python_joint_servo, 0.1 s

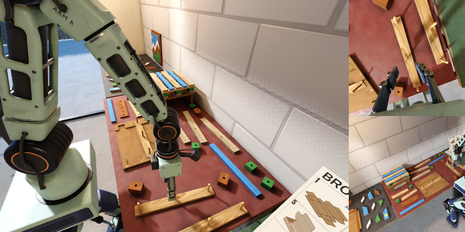R joints 17 15 0 139 1 27 -8, 327 -90 89, 0 1 -100, -17 -98 -1, 58. Torso joints 352. Base. Camera 219 -402 630, 31 75 -59, 92 -39 -1
arm.servo_j([0.301, 0.254, 0.000, 2.425, 0.020, 0.463, -0.145])
arm.gripper.move(0.058)
torso.move(0.352)
base.move(0.000, 0.000, 0.000)

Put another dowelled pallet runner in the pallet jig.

arm.servo_j([0.313, 0.268, -0.005, 2.418, 0.006, 0.453, -0.176])
